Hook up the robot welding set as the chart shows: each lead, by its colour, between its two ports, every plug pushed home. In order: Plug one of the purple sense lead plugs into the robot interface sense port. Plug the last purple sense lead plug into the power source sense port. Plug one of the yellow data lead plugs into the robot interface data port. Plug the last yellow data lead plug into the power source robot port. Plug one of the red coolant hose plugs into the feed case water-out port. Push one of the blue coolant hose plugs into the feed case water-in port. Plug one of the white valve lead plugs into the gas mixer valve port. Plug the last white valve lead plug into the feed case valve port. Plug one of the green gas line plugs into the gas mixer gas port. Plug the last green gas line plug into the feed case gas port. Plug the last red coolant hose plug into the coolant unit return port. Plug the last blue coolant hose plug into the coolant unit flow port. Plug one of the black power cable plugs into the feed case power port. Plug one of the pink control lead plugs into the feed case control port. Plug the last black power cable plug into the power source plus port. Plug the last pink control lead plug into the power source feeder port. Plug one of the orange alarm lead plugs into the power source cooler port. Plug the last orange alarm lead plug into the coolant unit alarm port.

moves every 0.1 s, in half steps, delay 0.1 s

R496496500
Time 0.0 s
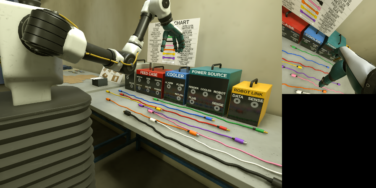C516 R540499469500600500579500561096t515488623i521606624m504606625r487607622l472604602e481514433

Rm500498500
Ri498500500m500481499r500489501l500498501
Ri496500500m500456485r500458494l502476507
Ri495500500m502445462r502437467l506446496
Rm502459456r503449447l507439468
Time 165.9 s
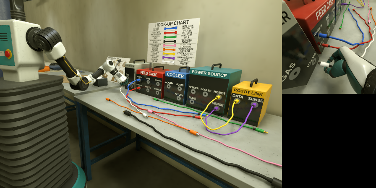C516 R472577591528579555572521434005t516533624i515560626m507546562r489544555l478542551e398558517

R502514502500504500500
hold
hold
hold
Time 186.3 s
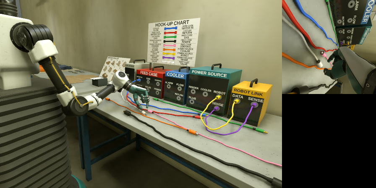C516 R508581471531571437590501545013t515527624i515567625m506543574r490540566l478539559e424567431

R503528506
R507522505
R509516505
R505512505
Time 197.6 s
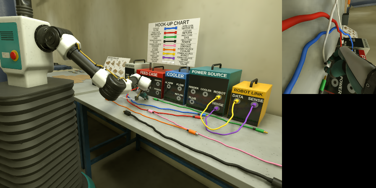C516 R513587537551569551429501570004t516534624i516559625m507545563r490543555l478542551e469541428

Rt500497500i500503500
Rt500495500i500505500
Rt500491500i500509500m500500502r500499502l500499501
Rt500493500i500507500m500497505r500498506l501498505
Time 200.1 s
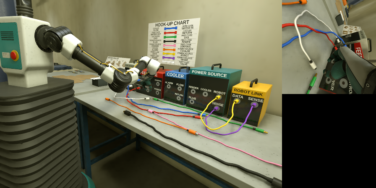C516 R516571540529591530428500570017t515524624i515569625m507543574r490540566l479539559e475537447

R500496500500510500500t500509498i501491498m500500499r500500499
R504498498500516500500t500503500i500497500m499500500r499500500
R506500499500522498500t500511498i501489497m500500499r500500499l500500499
R508504499500524498500t499498501i499502501m500500501r500500501l501500500
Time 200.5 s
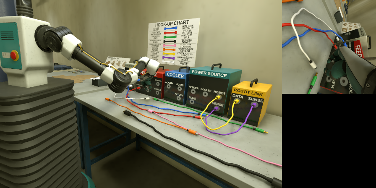C516 R517571540531591528434500575010t515529624i516564625m506543574r490540566l478539559e474537447

R506506499500526500500t500508498i501492498m500500499r500500499l501500499
R504506498500520500500t499495501i499506501m500500501r500500501l500500501
R500504498500514500500t500496501
hold
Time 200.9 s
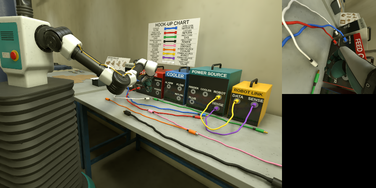C516 R519573540535591523446500584006t515531623i516562624m506543574r490540566l479539559e473539445

Ri500502501
R498496500
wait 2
R493504495505500495500
R487512490508500487500
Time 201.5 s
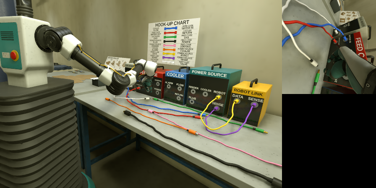C516 R519574540536591522447500585012t515527624i515566626m507543574r490540567l478539560e473540445

R476524481513498477500
R470530478517496472500
R468538478517494474500
R476538485515496480500
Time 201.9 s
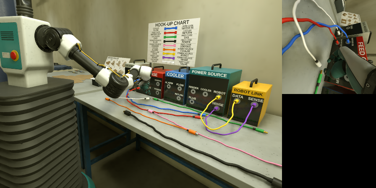C516 R516579537548582531446500584012t515527624i515566626m507543574r490540567l478539560e471540434

R485536492508498487500
R492534497
R496526500
R498516500
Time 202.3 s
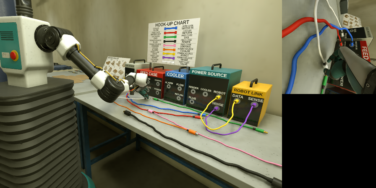C516 R513586535554577535445500583012t515527624i515566626m507543574r490540567l478539560e467544428

R498506500
hold
hold
Rt500506500i500495500
hold
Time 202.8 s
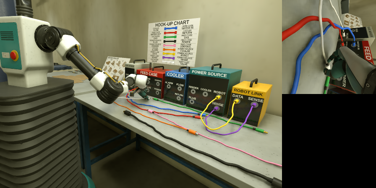C516 R513588536554577535445500583012t515527624i515566626m507543574r490540567l478539560e466545429

R498496500i500494500
Ri501494500
Rt501512496i502487495m500500499r500500498l501500499
Rt503526490i505475489m500500497r500500497l501500497
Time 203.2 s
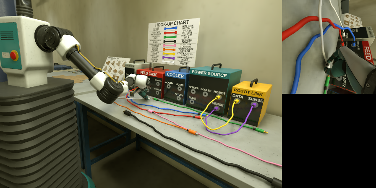C516 R513588536554577535445500583006t515531625i515562626m507543574r490540567l478539560e466545429

Rt505536483i507467482
Rm500500497r500500497l501500497
Rt504535483m500500497r500500497l501501497
Rm500500497r500500497
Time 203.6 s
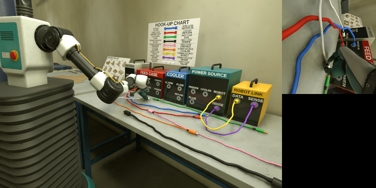C516 R513588536554577535445500583003t515534624i516559625m507543571r490540563l479539557e466545429

Ri507467482m500500497r500500497l500500498
Rm500500497r500500497l500500498
R496492502502500498500
R496484502502498496500m500500497r500501498l500501498
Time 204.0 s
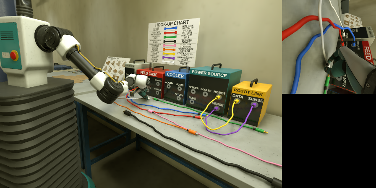C516 R513588536554577535445500583003t515534624i516560625m507544567r490540559l479540553e466545429

R491470505503496490500
R486454512500494484500m500500497r500501498
R477448527496490479500
R469450543491486477500m500501498r499501499l500501499
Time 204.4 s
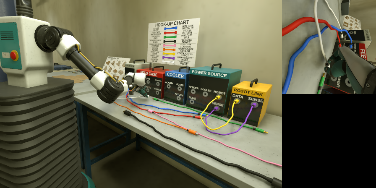C516 R512582537558572537443504582003t515534624i516560625m507544564r490541557l479540552e466544428

R467464557485484476500
R470480569481484476500
R477498572479484477500r500502499
R490512569480486482500
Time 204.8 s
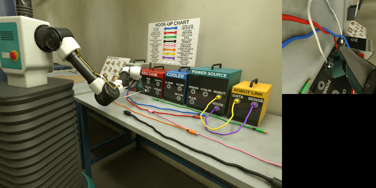C516 R507576548565566537436521574003t515534624i516560625m507545563r490541556l478541551e460553442

R500516554484488486500
R506514535489492493500
R504508517495496495500
hold
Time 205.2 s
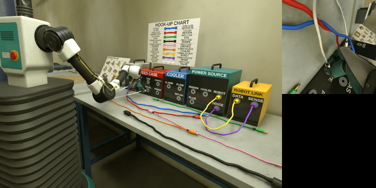C516 R507580558568565535433534566003t515534624i516560625m507545563r490543556l478541551e452558462

hold
hold
hold
R504496502
R507498507500500498500
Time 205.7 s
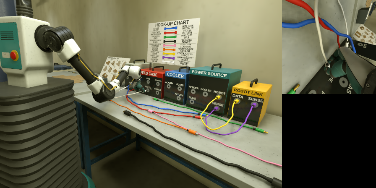C516 R507580558568564535433534566003t515534624i516560625m507545563r490543556l478541551e451558463

R514496514502498496500
R516498518
R516496516
R512496514
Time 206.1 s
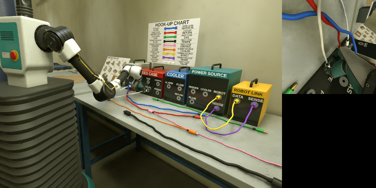C516 R510580561569563536433534566003t515534624i516560625m507545563r490543556l478541551e451557466

R507496509
R505496507
R505496507502500498500
hold
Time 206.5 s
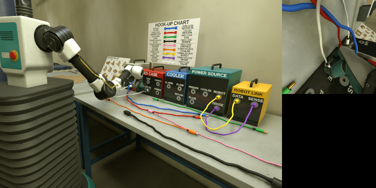C516 R512580562569563536433534566003t515534624i516560625m507545563r490543556l478541551e452556468

hold
hold
R504494504
R507492507
R513490510
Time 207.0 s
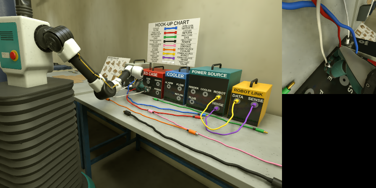C516 R512580563569563537433534566003t516534624i516560625m507545563r490543556l478541551e452556468

R519490512
R521492513
R521496513
R517496512
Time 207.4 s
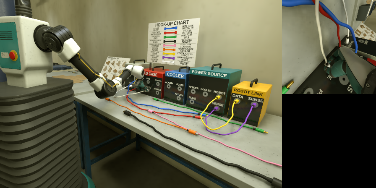C516 R513579564568563537433534566003t517534624i516560625m507545563r490543556l478541551e453555470

R513492510
R515492510
hold
hold
R509494505
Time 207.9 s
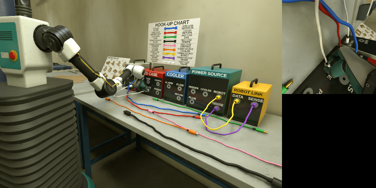C516 R514580564568563537433534566003t517535624i516561625m507545563r490543556l478541551e453554471

R504496502
R500496498
R495496495
R491498493
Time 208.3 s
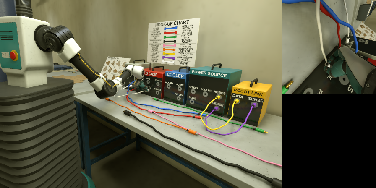C516 R513580564569563537433534566003t516535624i516560625m507545563r490543556l478541551e453555470

R487498490
hold
hold
R489496493t506534483
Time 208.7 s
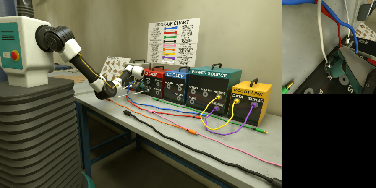C516 R513580564569562537434534567003t514535624i516560625m507545563r490543556l478541551e452556468

hold
hold
R502496502
R513494510
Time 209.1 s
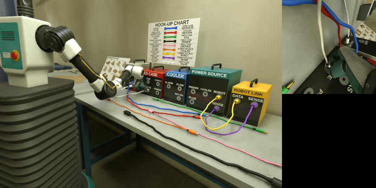C516 R513580563569562537434534567003t514535624i516560625m507545563r490543556l478541551e452556468

R516490514
R518490514
R517494512
R515496508t501526489i504473488
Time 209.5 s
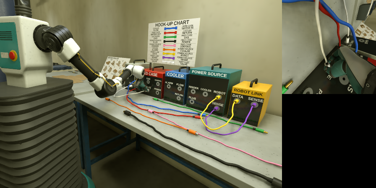C516 R514580564568563537433534566003t517535624i516560625m507545563r490543556l478541551e453554471

R506498503t500509497i501490497
R496500498t499499500i499501500
R492500497t499497500i499503500
Rt500495500i500504500
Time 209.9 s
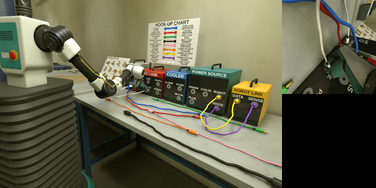C516 R514580564569562537433534566005t517533624i516563626m507545563r490543556l478541551e452555470

R494498497t499494500i499505499m500499505r500498504l500500503
R492496497i499502500m500498507r500499504l500499503
R489488495m499499509r500498507l501498506
R487478494m499500503l500499504
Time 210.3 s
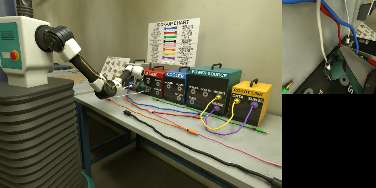C516 R513580564569562537433534566013t516527624i515567625m507543568r490542559l478541554e452556469

R481464494498506502500t499500501m500500502r500500503l500500503
R477452491498512504500m500500502r500500502l500500502
R475444489497522508500r500500502
R478442485495530509500m500500502
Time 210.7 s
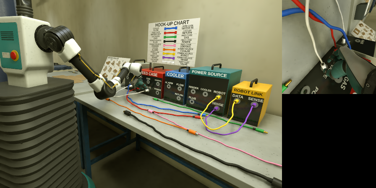C516 R510574562570564533436534569013t515527625i515567626m506543572r490541564l478540558e451556469

R480440484495536511500m500501502r500500502l501500501
R480440482493540511500
R480440482493542511500
R482442482493540511500l500499501
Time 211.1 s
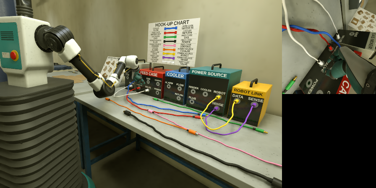C516 R506563558570570513452532582013t515527625i515566626m506543574r490541566l479540559e449556474

R482444482493540511500
R484448482495536511500
R486458486495530509500
R491470491495520505500
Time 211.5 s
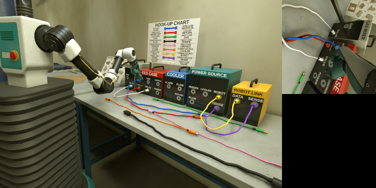C516 R503554554565576493471533590013t515527625i515566626m506544574r490541566l479539560e446553483

R495484495
hold
R496496498500500500500
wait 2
R502496496502504502500t500501500i500499500
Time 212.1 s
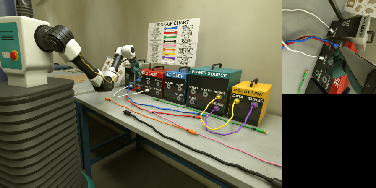C516 R502551553563577488476534591013t515527625i515566626m506544574r490541566l479539560e446551486

R511496493505508507500
R524494485511516513500
R533496478514522520500
R540498472515528524500
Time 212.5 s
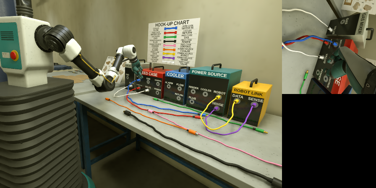C516 R504551552559580487480530593012t515528625i515566626m506544574r490541566l479539560e449550484

R540500472515530524500
R541500473517530524500
R540502472517528526500
R542504471517528526500
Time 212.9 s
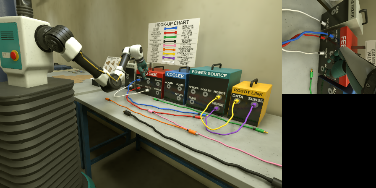C516 R512552547543589486495518598012t515528625i515566626m506544574r490541566l479539560e460547475

R542506471517530526500
R542508471517530524500
R540510472517530524500
R540510472517530524500
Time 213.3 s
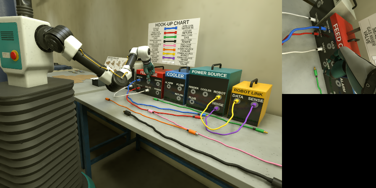C516 R520554542524597490512508599012t515528625i515566626m506544574r490541566l479539560e469542464

R540512472517530524500
R540514470517530524500
R540516470517530526500
R538518472517528526500
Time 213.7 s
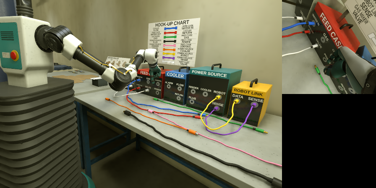C516 R527558537506600497531500595012t515528625i515566626m506544574r490541566l479539560e474537454

R535520474517530524500
R533526474517530524500
R531528475517530524500
R529532475517528524500
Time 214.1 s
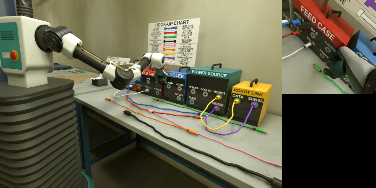C516 R534562533490599509549497587012t515528625i515566626m506544574r490541566l479539560e478533446

R525534479515530524500
R520538482515528524500
R516540486514526522500
R509534489510520515500
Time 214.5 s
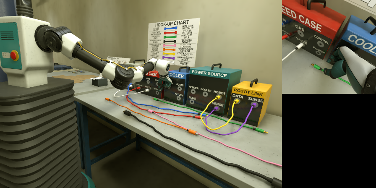C516 R539569529476594523565498576012t515528625i515566626m506544574r490541566l479539560e478531442

R503524492507514511500
R498512496
hold
hold
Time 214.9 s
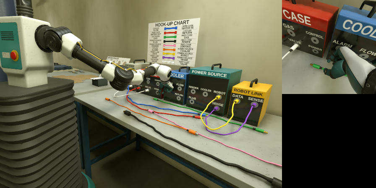C516 R541575528471591531573500568012t515528625i515566626m506544574r490541566l479539560e477533441

hold
hold
hold
R496494500
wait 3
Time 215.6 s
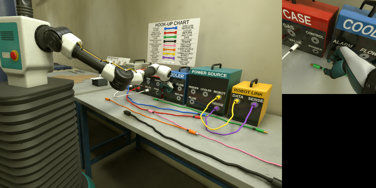C516 R540575528471591530573500568012t515528625i515566626m506544574r490541566l479539560e477533441

R494504503506500503500
R487512511511498507500
R480528518516496516500
R475534523522494521500
R477540523520496518500
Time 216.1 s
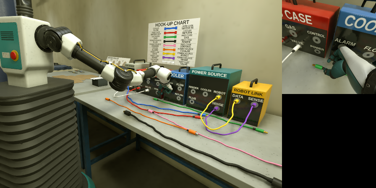C516 R539578530466587535572500569012t515528625i515566626m506544574r490541566l479539560e477534442

R480538518516498514500
R487534509
R494528501
R496520500500500500500
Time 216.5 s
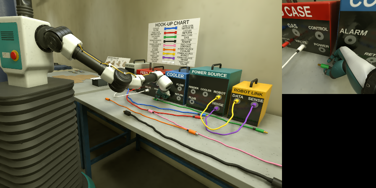C516 R535586534457579544571500571012t515528625i515566626m506544574r490541566l479539560e475537447

R496514500
R498506498
R496504498
hold
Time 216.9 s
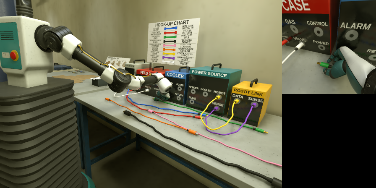C516 R535589534456579544570499571011t517528625i516566626m506544574r490541566l479539560e474538450

Rt498506500i500494500
hold
Ri500493500
Rt498507499i500493499
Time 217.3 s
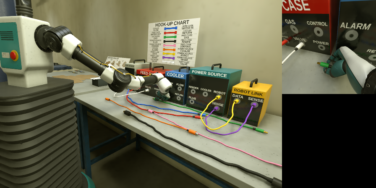C516 R535589534457579544570499571006t517532625i516562626m506544574r490541566l479539560e474538450

Rt498502499
Rt499514495i502485495m500500499r500500498l500501499
Rt501527489i505473488m500500497r500500497l501500497
Rt503537482i507465480l501500497
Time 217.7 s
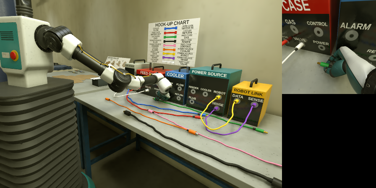C516 R535589535457579544571499571003t516534624i516559626m506544574r490541565l479539559e474538450

Rm500500497r500500497l501500497
Rm500500497r500500497l501500497
Rm500500497r500500497
Rm500500497r500500497l500500498
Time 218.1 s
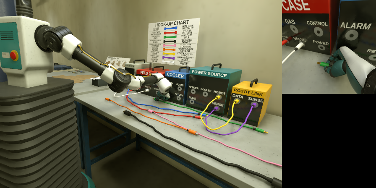C516 R535589534457579544571499571001t517535624i516558626m506544570r490540562l479539555e474538450

hold
Rm500500497r500501497l500500498
R496496500500500502500
R498486500501502506500m500500497r500501498l500501498
R500464504505506511500
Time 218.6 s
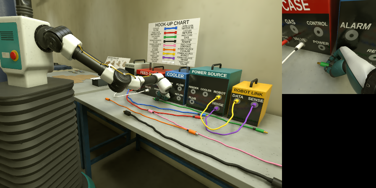C516 R535589535456578544571500571001t517535624i516558626m507544566r490541558l479539553e474538450

R501436510508512517500t503529488i505472486m500500497r499501498
R494412513507518523500t502521492i503479491l500501499
R482398518503524525500t502517494i503483493m500501498
R468394518497528522500r500501499l500501499
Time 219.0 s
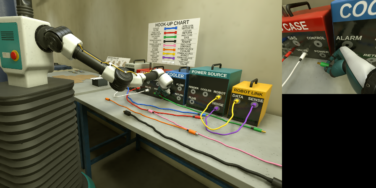C516 R535577537451570551576506564002t516534624i516559626m507544563r490542556l478541551e476535447

R451396520492530519500t502521492i504479491m500501500l500501500
R441408519488532513500t502524491i503475489
R435424519485534506500t503527489i503472487
R434440514486536498500t504530486i503469484
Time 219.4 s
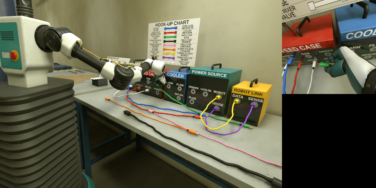C516 R526558541455569557587518547002t515535624i519559626m507545562r490543556l478542551e478531437

R438452511489538495500t506533484i504466481
R441460509493538491500t507535483i506465480
R441466509497538490500
R437470509503538488500
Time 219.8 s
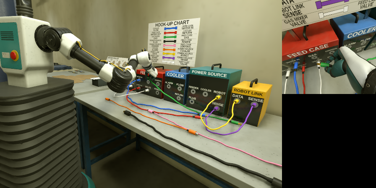C516 R516550543473575561596516523002t515535624i516559626m507545562r490543556l478542551e476534435

R433472508507540491500
R424474509511540495500
R414476514512540499500
R407480517511538505500
